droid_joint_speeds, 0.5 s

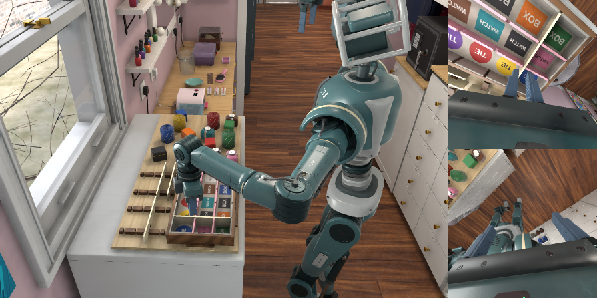R joints 169 45 -121 95 -35 115 -132, 290 -249 427, 1 0 -100, -1 -100 0, 110. L joints 63 92 -60 104 -88 93 55, 356 496 82, 0 0 -100, -68 74 0, 15. Torso joints 491. Base. Camera -104 1172 843, 39 -73 -56, -89 -47 0

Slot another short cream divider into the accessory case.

[0.00, 0.00, 0.00, 0.00, 0.00, 0.00, 0.00, 0.00, 0.03, -0.23, 0.07, -0.32, -0.11, 0.12, 0.58, 0.86, 0.000, 0.000, 0.000, 0.000]
